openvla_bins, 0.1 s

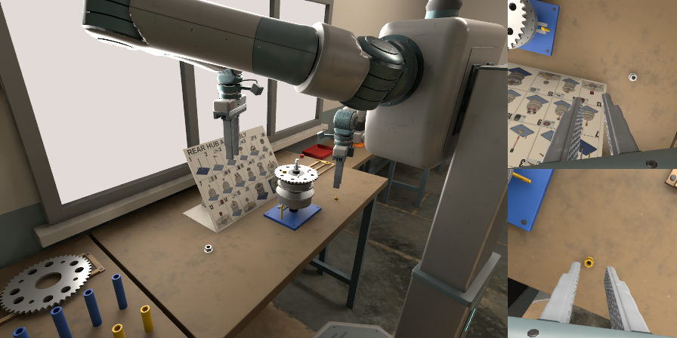R 337 56 1144, 0 92 40, 40 -36 84, 34. L -65 -48 857, 0 91 40, -33 38 -86, 27. Base. Camera 579, 1 -92 -40

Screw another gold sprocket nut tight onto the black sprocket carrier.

128 132 129 128 128 128 68 126 127 126 128 123 126 53 128 128 128
